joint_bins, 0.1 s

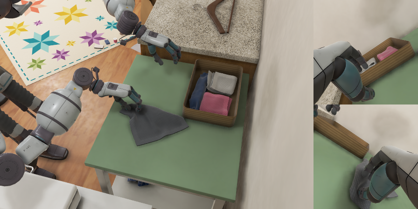R joints 67 34 -64 124 -10 -83 70, 688 -20 33, 44 1 -90, 90 0 44, 32, tips 21 31 153, 30 84 155, 6 84 155. L joints 107 60 -93 117 16 -53 80, 797 213 125, 43 -4 -90, -89 9 -44, 60, tips 21 -18 153, 30 -98 154, 6 -98 154. Torso joints 408. Camera 1004 -855 1079, -16 63 -76, 97 23 -1

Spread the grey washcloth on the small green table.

127 125 127 128 126 125 128 80 128 128 128 128 128 128 128 128 128 128 128 128 128 128 128 128 128 128 128 128 128 128 128 128 128 128 128
